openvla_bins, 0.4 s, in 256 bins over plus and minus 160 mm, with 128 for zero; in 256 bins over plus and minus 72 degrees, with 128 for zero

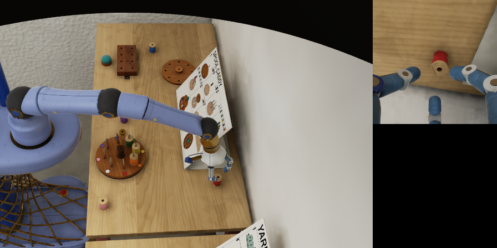R 114 178 1696, 17 65 74, 29 -75 59, 45, tips 0 -30 146, 27 16 147, -27 15 147. Base. Camera 1512, 7 -62 -78

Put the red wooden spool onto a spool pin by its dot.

127 134 136 127 127 126 80 128 128 128 128 128 128 128 128 128 128 128 128
